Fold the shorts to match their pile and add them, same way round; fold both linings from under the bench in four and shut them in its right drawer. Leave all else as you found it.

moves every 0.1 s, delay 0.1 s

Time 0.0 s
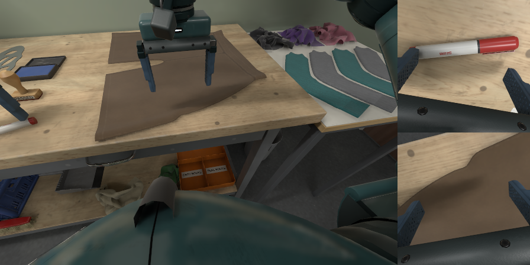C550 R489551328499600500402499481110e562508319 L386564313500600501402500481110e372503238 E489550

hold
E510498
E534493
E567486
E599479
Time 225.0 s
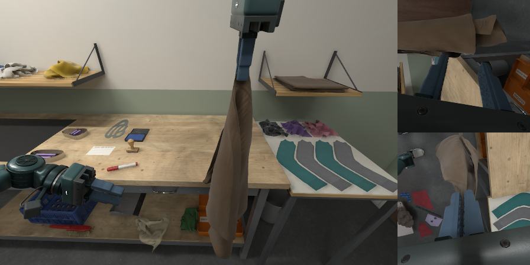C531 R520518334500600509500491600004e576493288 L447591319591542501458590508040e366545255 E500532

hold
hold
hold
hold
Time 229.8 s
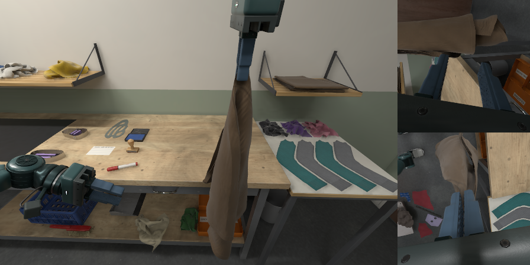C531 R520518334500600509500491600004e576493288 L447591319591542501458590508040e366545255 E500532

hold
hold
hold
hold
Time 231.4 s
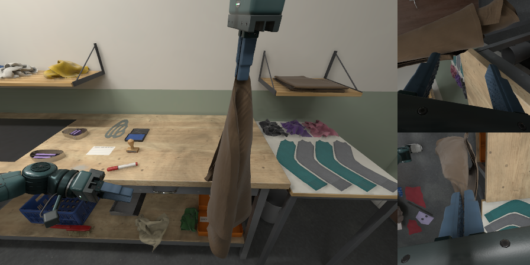C531 R520518334499600509486491599004e576492287 L453596324593536506465584542060e368550260 E500532

R500499500500493500500 L508507506515503498500e503515503
R500499500500494500500 L508506506515504498500e504514505
R500500500500494500500 L508506506514504498500e504513505
R500500500500494500500 L508507506514503497500e505516505
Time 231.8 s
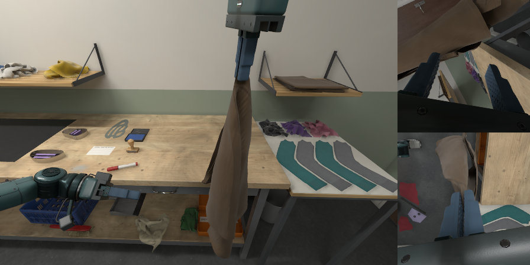C531 R520518334498600508476491597004e576492288 L456599327594532508470573561060e370556262 E500532

R500499500500494500500 L509507506515503497500e505517503
R499499499500494500500 L508507506515503498500e506519503
R499499499500494500500 L508506506514504498500e506518503
R500499500500494500500 L508506506514504498500e507518503
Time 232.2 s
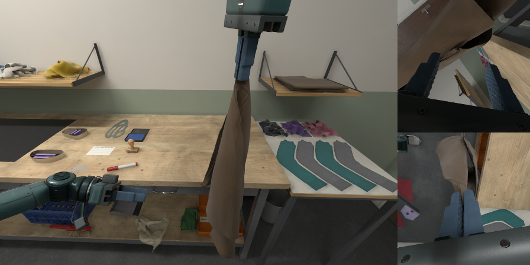C531 R520519334497600508468491594004e577493288 L459602329596527510475561576060e372562263 E500532

R500499500500494500500 L508507506515503498500e508519503
R500499500500494500500 L508507505515503497500e508520502
R500499500500494500500 L508507506514504497500e509520502
R500499500500494500500 L508506506514504498500e511521503
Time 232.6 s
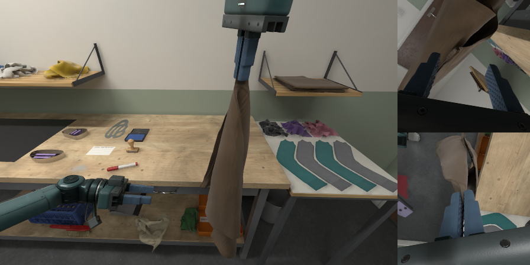C531 R520518334496600508459491591004e577494288 L463605332597521509483541590060e376573265 E500532

R500500500500494500500 L509506506514503498500e512522501
R500500500500494500500 L509507506514503498500e513522501
R500499500500494500500 L508507505515504498500e514521502
R500499500500494500500 L508507505515503497500e514520502
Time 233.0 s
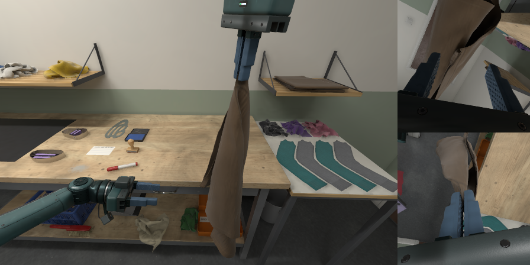C531 R520519334495600507450491586004e577494289 L467608335598517508489521597060e382582265 E500532

R500499499500493500500 L508507506514503497500e514518503
R500499499500494500500 L507506505513503498500
L505503503508502499500
R500499500500499500500
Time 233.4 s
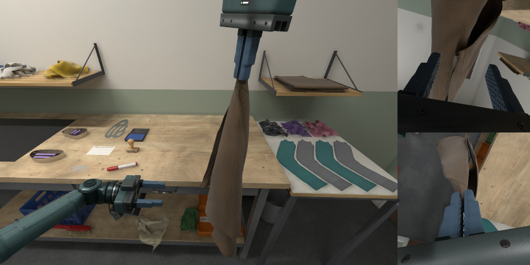C531 R520518333495600507443491582004e577495289 L470611337599512506494501600060e387588267 E500532

hold
hold
hold
hold
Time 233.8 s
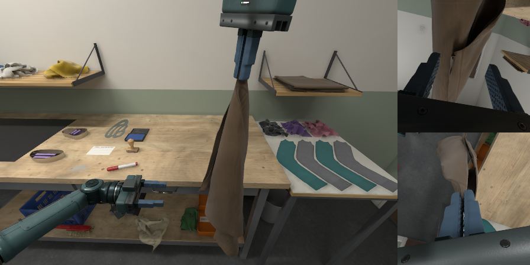C531 R520518334495600507443491581004e577495289 L470611337599512506494500600060e387588267 E500532

hold
hold
hold
hold
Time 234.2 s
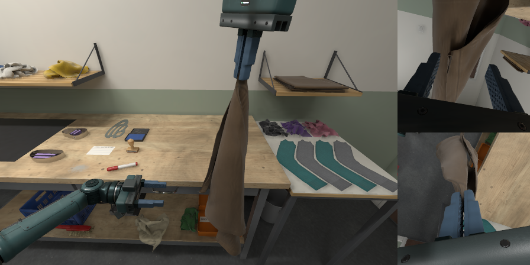C531 R520518334495600507443491581004e577495289 L470611337599512506494500600060e387588267 E500532

hold
hold
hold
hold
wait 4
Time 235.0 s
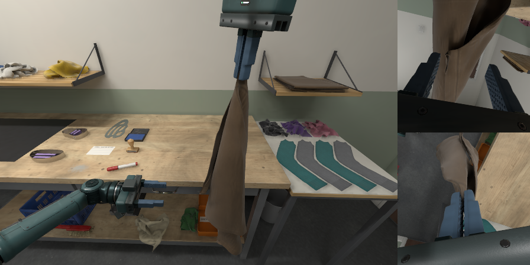C531 R520518334495600507443491581004e577495289 L470611337599512506494500600060e387588267 E500532

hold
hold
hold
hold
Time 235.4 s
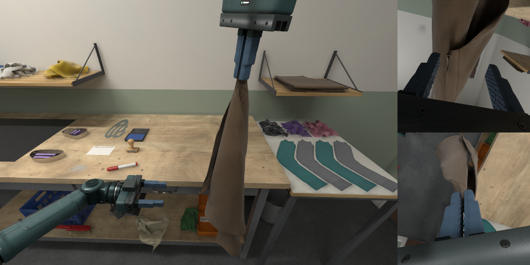C531 R520518334495600507443491581004e577495289 L470611337599512506494500600060e387588267 E500532

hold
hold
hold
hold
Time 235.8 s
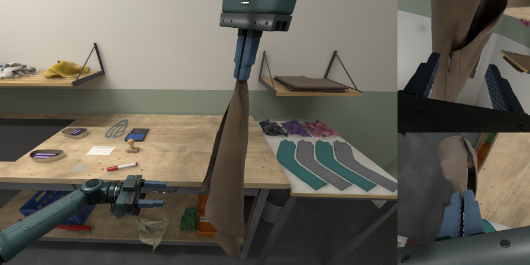C531 R520518334495600507443491582004e577495289 L470611337599512506494500600060e387588267 E500532

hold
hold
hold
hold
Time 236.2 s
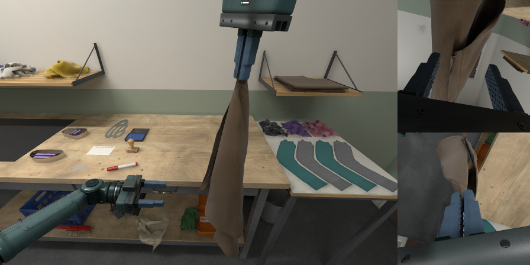C531 R520518334495600507443491582004e577495289 L470611337599512506494500600060e387588267 E500532

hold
L501500500500499500472
L508496498500495501500
L516492495500491502500e496504486
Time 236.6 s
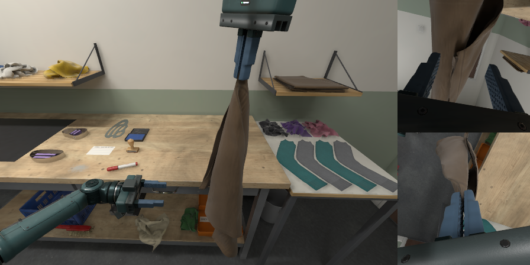C531 R520518334495600507443491582004e577495289 L471610337599512507493500600052e386588266 E500532

L520489493500489502500
L520489494500489501500
L519489494499489501500
L520490494499489502500
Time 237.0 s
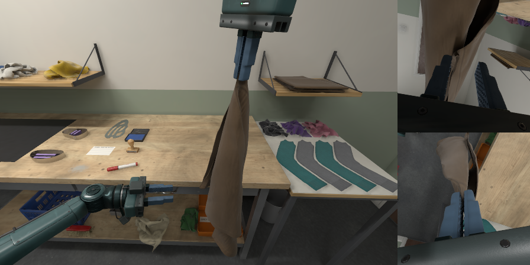C531 R520518334495600507443491581004e577495289 L479606335596514523477500597032e384588261 E500532

L520490494500489502500
L519489494500489502500
L516490494500491501500e492478515
L515492495500492501500e494471523
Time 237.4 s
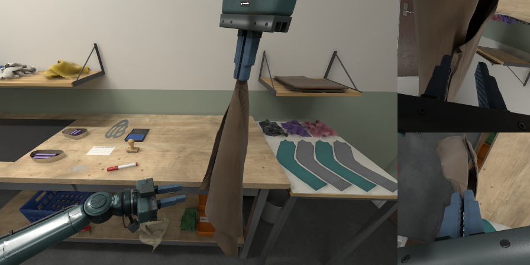C531 R520518334495600507443491582004e577495289 L488601332591517538462500592032e381582264 E500532

L512494497499493501500
L510496500500496501500
L509501503
L510503505
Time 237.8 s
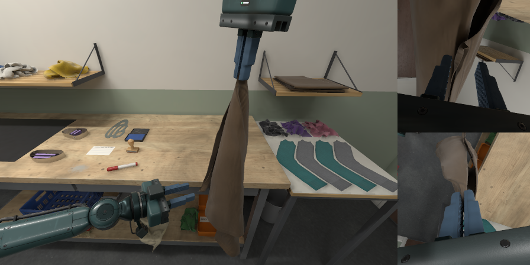C531 R520518334495600507443491582004e577495289 L493599331587518545454500589032e381571274 E500532

L511503506
L511502505
L510502505
L506502503
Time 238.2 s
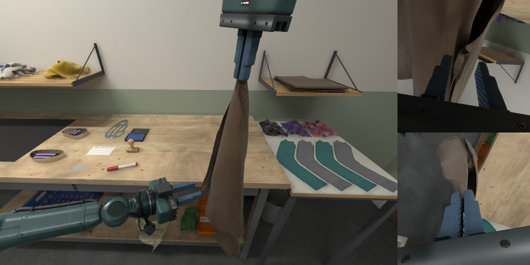C531 R520518334495600507443491581004e577495289 L497600334587518545454500589032e384571279 E500532

hold
L500500500
hold
hold
